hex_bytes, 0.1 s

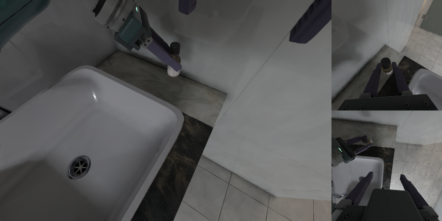R 59 41 120, 0 100 0, 86 0 -51, 80. L 21 200 266, 66 74 12, 18 -1 -98, 31. Camera 369, 0 85 52, 100 0 0

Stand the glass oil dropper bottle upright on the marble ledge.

80080080080080080000078F7988EF7D47F4835FF7
